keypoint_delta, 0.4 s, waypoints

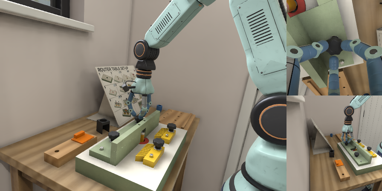R 9 235 659, -1 100 0, -28 0 96, 26, tips 0 -20 147, 18 11 147, -19 10 147. Base. Camera 312, 2 23 97, 99 -10 0

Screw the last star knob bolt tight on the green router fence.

R500500501526500529474500467t500499500i500499500m500500500
